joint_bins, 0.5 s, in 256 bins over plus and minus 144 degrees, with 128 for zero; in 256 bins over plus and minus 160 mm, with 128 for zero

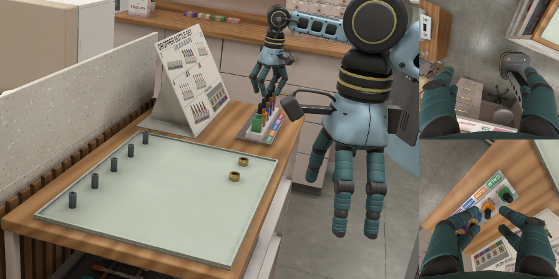R joints 98 117 -92 109 -92 95 143, 267 -565 1010, 0 -1 -100, 87 49 0, 32, tips 19 -24 131, 19 24 131, -19 24 131, -19 -24 131. L joints 156 86 -128 112 -75 115 -62, 357 403 1162, 0 0 -100, 0 -100 0, 112, tips 19 66 131, 19 -66 131, -19 -66 131, -19 66 131. Torso joints 729. Base. Camera 585 973 1459, -10 -92 -38, -99 6 10

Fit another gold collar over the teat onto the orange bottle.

128 123 127 138 129 127 94 72 128 128 128 128 128 128 128 128 128 128 128 128 128 128 128 128 128 128 128 255 128 128 128 128 128 128 128 128 128 128 128 128 128 128 128 128
